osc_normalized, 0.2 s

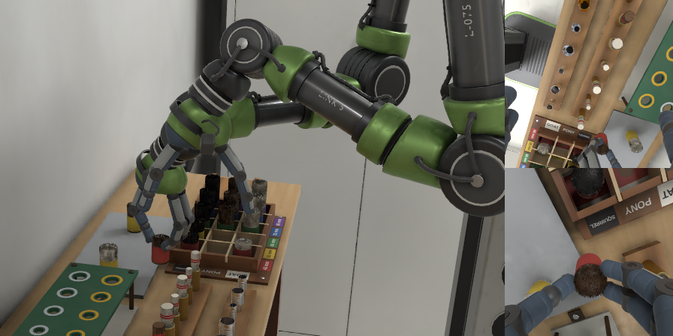R 452 7 82, 0 1 -100, -95 32 0, 21, tips 0 -20 145, 12 19 146, -12 18 146. L 360 162 223, 0 0 -100, 96 26 0, 126, tips 0 75 145, 12 -74 147, -12 -74 147. Base. Camera 160 1187 675, 11 -93 -36, -99 -14 5

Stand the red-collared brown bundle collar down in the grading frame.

[-0.097, -0.094, 0.038, -0.009, 0.002, -0.204, 0.90, 0.000, 0.000, 0.000, 0.000, 0.000, 0.000, 0.000, 0.000, 0.000, 0.000, 0.000, 0.000, 0.000, 0.000, 0.000, -1.00, 0.000, 0.000, 0.000, 0.000, 0.000, 0.000, 0.000, 0.000, 0.000, 0.000, 0.000, 0.000]
